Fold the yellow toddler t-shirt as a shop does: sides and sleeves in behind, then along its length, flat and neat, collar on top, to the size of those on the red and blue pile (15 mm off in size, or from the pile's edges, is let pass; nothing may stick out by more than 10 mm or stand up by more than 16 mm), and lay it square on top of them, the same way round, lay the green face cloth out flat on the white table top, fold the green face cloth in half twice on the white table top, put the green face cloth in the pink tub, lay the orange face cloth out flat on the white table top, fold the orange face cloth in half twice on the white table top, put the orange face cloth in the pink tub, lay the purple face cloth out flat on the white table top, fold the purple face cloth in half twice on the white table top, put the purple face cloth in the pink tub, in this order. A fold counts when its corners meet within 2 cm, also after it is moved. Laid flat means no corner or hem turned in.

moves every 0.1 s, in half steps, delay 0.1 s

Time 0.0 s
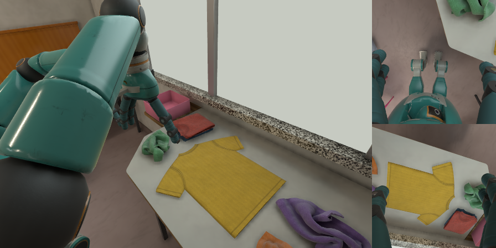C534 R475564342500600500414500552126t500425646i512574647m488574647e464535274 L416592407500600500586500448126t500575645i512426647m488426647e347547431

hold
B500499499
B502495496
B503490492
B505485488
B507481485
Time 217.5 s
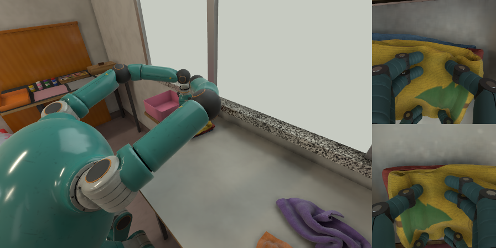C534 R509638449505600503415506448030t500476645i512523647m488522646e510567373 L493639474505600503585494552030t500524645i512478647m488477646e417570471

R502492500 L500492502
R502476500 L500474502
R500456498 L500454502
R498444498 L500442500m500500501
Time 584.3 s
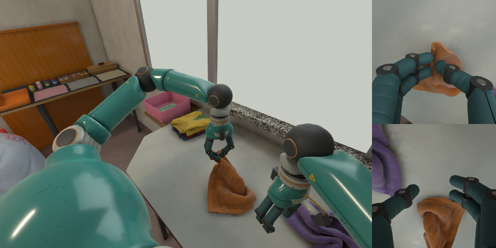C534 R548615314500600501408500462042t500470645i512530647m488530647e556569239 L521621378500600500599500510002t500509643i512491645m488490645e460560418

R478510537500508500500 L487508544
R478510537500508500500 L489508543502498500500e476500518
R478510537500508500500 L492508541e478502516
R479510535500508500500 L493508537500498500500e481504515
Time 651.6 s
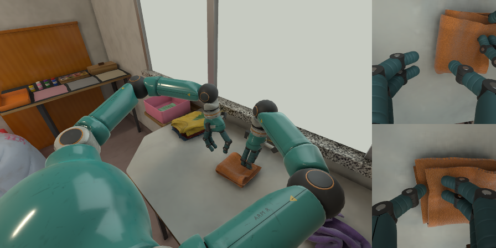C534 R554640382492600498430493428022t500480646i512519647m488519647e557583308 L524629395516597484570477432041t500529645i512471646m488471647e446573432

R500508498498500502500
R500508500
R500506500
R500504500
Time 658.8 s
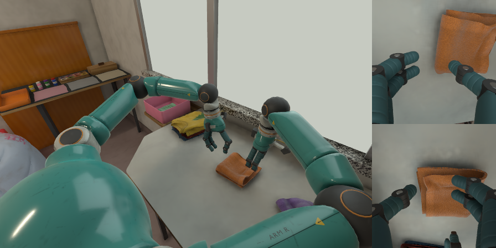C534 R557630375496599510430504428049t500467645i512532646m488533646e562579294 L524629395516597484570477432041t500529645i512471646m488471647e446573432

R509490485506500501500 L510508492500502500500
R512486480507500504500 L512514490500504500500
R513486478507498505500 L514516489500504500500
R515484476507498505500 L514518489500504500500
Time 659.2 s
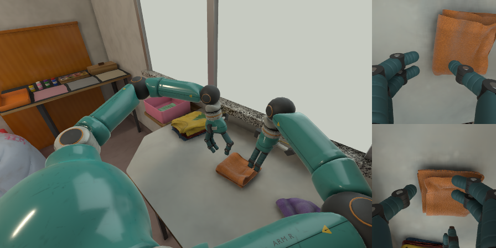C534 R558628372494599513430506429049t500467645i512532646m488533646e563579289 L526631394516597484569478431041t500529645i512471646m488471647e448574431

R515482474507500504500 L514520491
R516480473509500504500 L510522492500504500500
R516482471509498506500 L507524493500504500500
R516482473507498505500 L507524493
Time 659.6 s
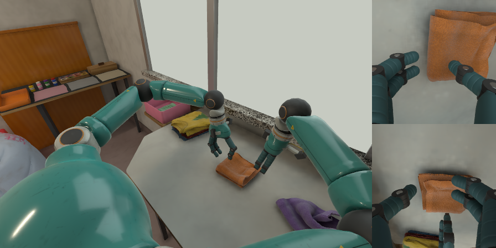C534 R562624367491598519430508429049t500467645i512532646m488533646e564579281 L529635392515597484567478429041t500529645i512471646m488471647e451576430

R517482475507500504500 L507524495
R515484474507500504500 L505524497
R513484476507500505500 L502522498
R512486480507500505500 L500518498
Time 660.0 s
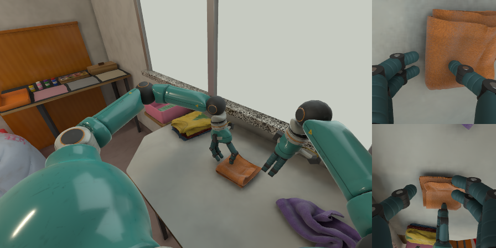C534 R565621361487596525431509429049t500467645i512532646m488533646e565578273 L530641391515597483567478429041t500529645i512471646m488471647e453579429

R509490485505500503500 L500516498
R506494491
L500504500
hold
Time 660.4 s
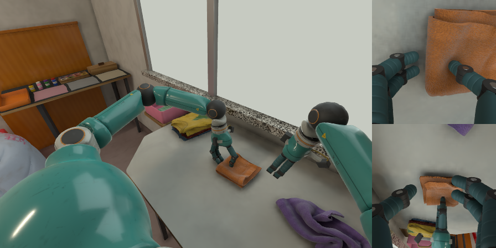C534 R567618358485595529430510429049t500467645i512532646m488533646e565578268 L530644390515597484567478429041t500529645i512471646m488471647e453581429

hold
L502500498t500497500i500504500m500503500
L505500495498502498500i500502500m500502500
L505498495496502497500i500503500m500503500
L503500496496500497500t500496500i500505500m500505500
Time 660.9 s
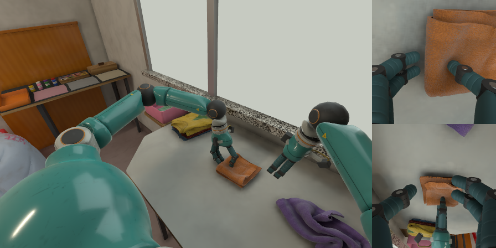C534 R567618358485595528430510429049t500467645i512532646m488533646e565578268 L531644390516597483566477429037t500527645i512473646m488473647e454581429

L503500496t500496500
L503498495t500496500i500505500m500505500
L505498495502500500500t500496500i500505500m500505500
L505498495504500503500t500496500m500505500
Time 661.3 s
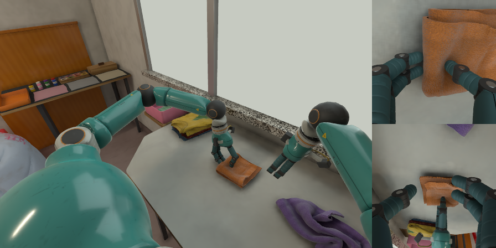C534 R567618358485595528430510429049t500467645i512532646m488533646e565578268 L531644389517597481566475429028t500523645i512478646m488478647e453581429

L503498496503500505500t500496500i500505500m500505500
L503498496505500505500t500496500i500505500m500505500
L503498496505500505500t500496500i500505500m500505500
L503498496507500505500t500495500i500505500m500505500
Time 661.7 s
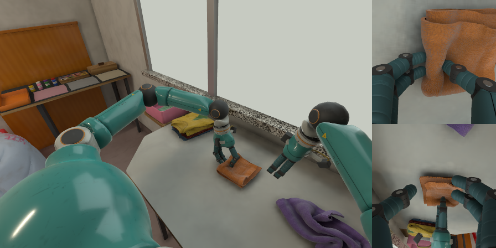C534 R567618358485595528430510429049t500467645i512532646m488533646e565578268 L532643388514598484566479428020t500519645i512482647m488483647e456580427

L502500498507500505500t500495500i500505500m500506500
L502500498507500505500t500495500i500506500m500506500
L500500500507500507500t500494500i500506500m500506500
L500498500507500507500t500498499i500507499m500507499
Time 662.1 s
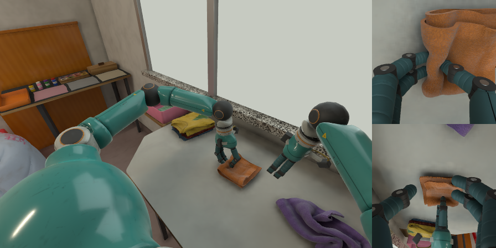C534 R567618358485595528430510429049t500467645i512532646m488533646e565578268 L533643388510599489567485427013t500517646i512486647m488487647e459579425

L500500500505500503500t500499499i500507499m500507499
Li500507499m500508499
Li500507499m500507499
Li500507499m500508499
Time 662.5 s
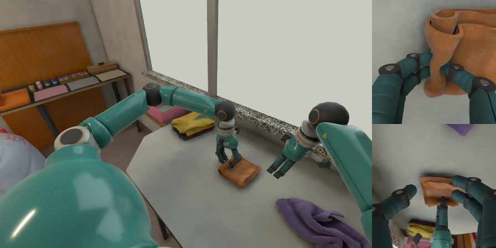C534 R567618358485595528430510429049t500467645i512532646m488533646e565578268 L532643388507599492567489427009t500518647i512491647m488492648e461578423

Li500507499
Lt500494498i500504498m500505498
Lt500488496i500508496m500508496
L500498500t500483493i500511494m500512494
L500490498t500482493i500512494m500513494
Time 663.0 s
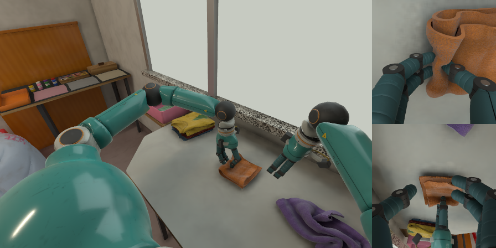C534 R567618358485595528430510429049t500467645i512532646m488533646e565578268 L532643388508599492567489427007t500519647i512494647m488495648e461578423

L502482498
L502474498
L503468496
L503464496
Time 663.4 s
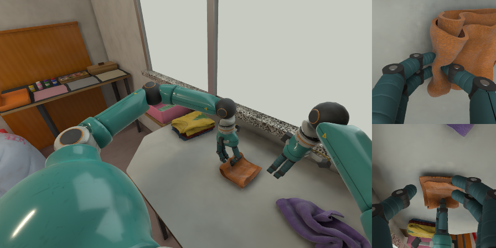C534 R567618358485595528430510429049t500467645i512532646m488533646e565578268 L533639388507599492568489427005t500517646i512495647m488495647e461576423

L503462496
L505460493502500502500e507476487
Re498492498 L510458490e512474482
L510458490502500502500e514476480
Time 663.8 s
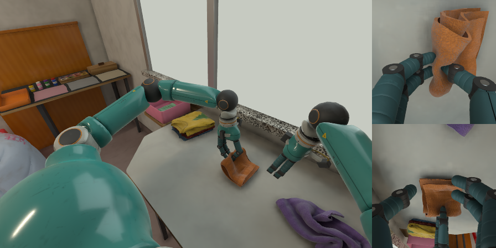C534 R567618358485595528430510429049t500467645i512532646m488533646e565578268 L534631387507599493568490427005t500517646i512495647m488496647e462572421

L511456488502500502500e512476480
L510454490504500503500
L507456493
L502456498504500503500
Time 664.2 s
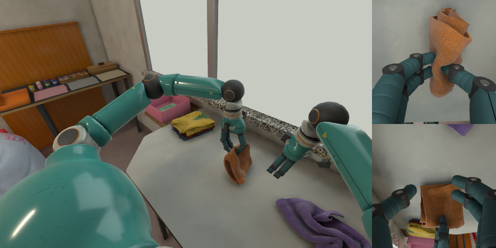C534 R567618358485595528430510429049t500467645i512532646m488533646e564577268 L536621384505600494568492427005t500517646i512495647m488495647e465567417

L499458504
L496460507504502503500
L491462513504502503500
L489462514504502503500
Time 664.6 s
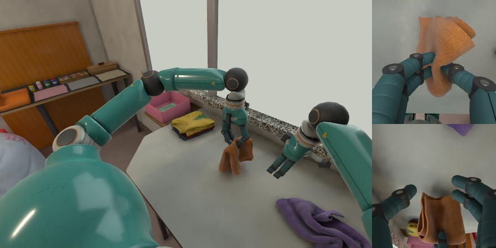C534 R567618358485595528430510429049t500467645i512532646m488533646e564577268 L536612385503600496568495427005t500517646i512495647m488495647e465562414

L488466518504500503500
L488470518504500503500
L488472518502502502500
L486474518502502502500
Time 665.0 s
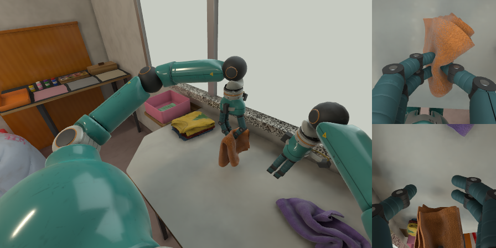C534 R567618358485595528430510429049t500467645i512532646m488533646e565577268 L533604389501600499567498426005t500517646i512495647m488495647e464559414

L489480516
L494488509
hold
L500500500
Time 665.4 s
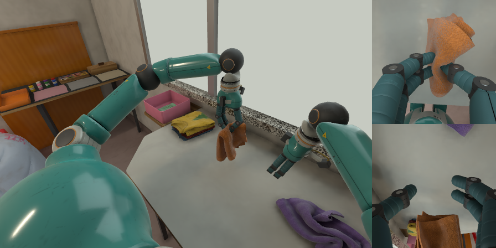C534 R567618358485595528430510429049t500467645i512532646m488533646e565577268 L531600392500600500567499425005t500517646i512495647m488495648e462557415

hold
hold
hold
hold
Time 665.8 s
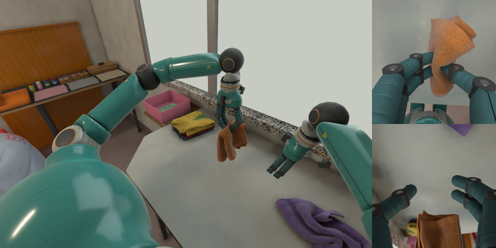C534 R567618358485595528430510429049t500467645i512532646m488533646e565577268 L531600392500600500567499425005t500517646i512495647m488495648e462557415

hold
hold
hold
hold
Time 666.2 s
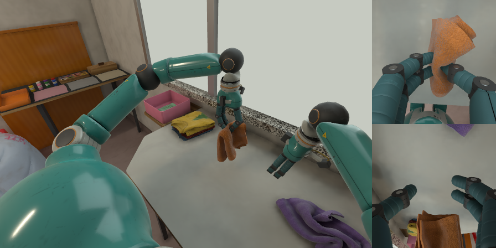C534 R567618358485595528430510429049t500467645i512532646m488533646e565577268 L531600392500600500567499425005t500517646i512495647m488495648e462557415

hold
hold
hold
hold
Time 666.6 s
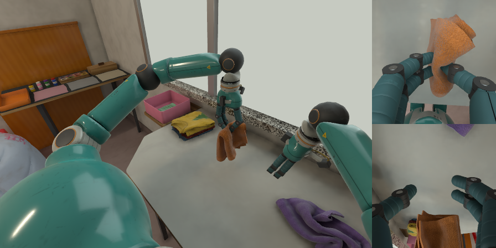C534 R567618358485595528430510429049t500467645i512532646m488533646e565577268 L531600392500600500567499425005t500517646i512495647m488495648e462557415

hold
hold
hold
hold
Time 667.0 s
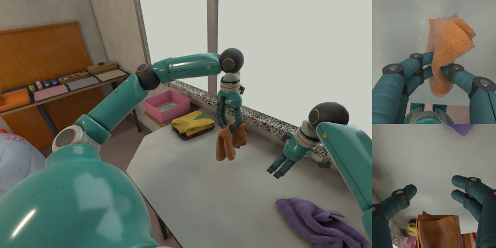C534 R567618358485595528430510429049t500467645i512532646m488533646e565577268 L531600392500600500567499425005t500517646i512495647m488495648e462557415

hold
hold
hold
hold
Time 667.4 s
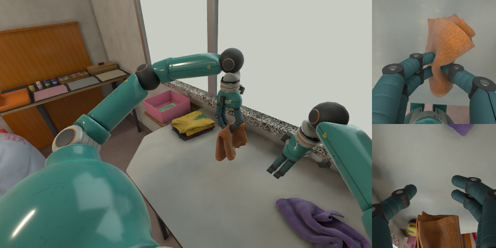C534 R567618358485595528430510429049t500467645i512532646m488533646e565577268 L531600392500600500567499425005t500517646i512495647m488495648e462557415

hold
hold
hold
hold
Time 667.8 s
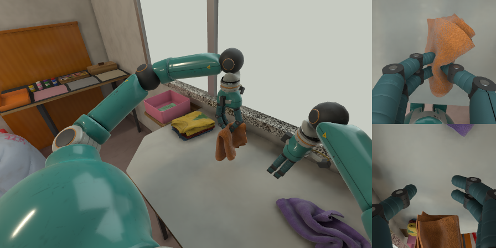C534 R567618358485595528430510429049t500467645i512532646m488533646e565577268 L531600392500600500567499425005t500517646i512495647m488495648e462557415

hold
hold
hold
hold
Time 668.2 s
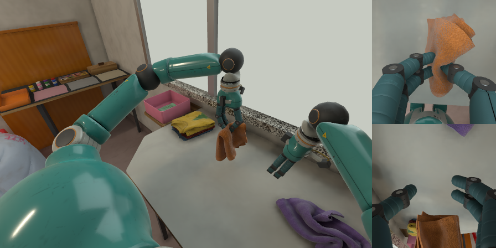C534 R567618358485595528430510429049t500467645i512532646m488533646e565577268 L531600392500600500567499425005t500517646i512495647m488495648e462557415

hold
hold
B500503500
B500510500
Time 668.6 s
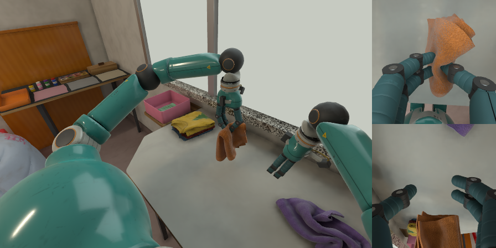C534 R567618358485595528430510429049t500467645i512532646m488533646e565577268 L531600392500600500567499425005t500517646i512495647m488495648e462557415

B500519500
L497500504500500500500 B500525501
L497500504 B500528501
B500526501
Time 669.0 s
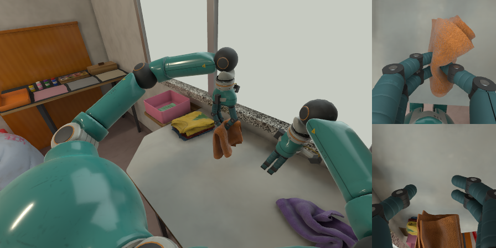C534 R563618363485595528430510429049t500467645i512532646m488533646e560577273 L526600397500600500567500425005t500517646i512495647m488495648e457557420

B500521500
B500513500
hold
hold
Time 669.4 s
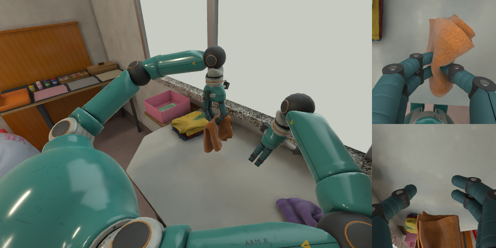C534 R556618371485595528431510429049t500467645i512532646m488533646e554577281 L520600405500600500567499426005t500517646i512495647m488495648e451557427

B500500500
hold
hold
hold
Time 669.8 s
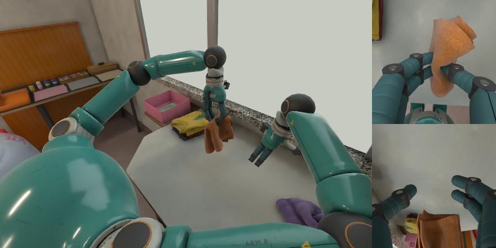C534 R556618371485595528431510429049t500467645i512532646m488533646e554577281 L520600405500600500567500426005t500517646i512495647m488495648e451557427

hold
hold
hold
hold
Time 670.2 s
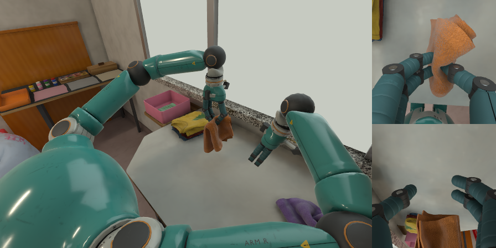C534 R556618371485595528431510429049t500467645i512532646m488533646e554577281 L520600405500600500567500426005t500517646i512495647m488495648e451557427

L494494511
L489488524
L486484532
L483484533500502500500
